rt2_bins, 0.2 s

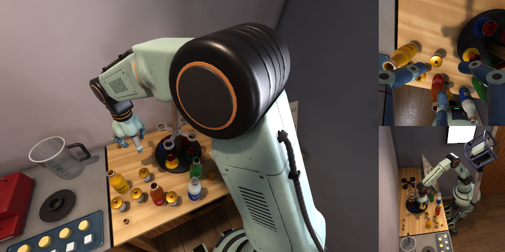R 450 234 232, 0 0 -100, -27 -96 0, 58, tips 0 -37 146, 33 18 147, -32 18 147. Base. Camera 45 179 712, 63 -26 -73, -39 -92 0

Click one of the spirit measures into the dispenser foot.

0 111 132 87 127 128 139 151 128 128 128 128 128 128 128 128 128 128 128 128
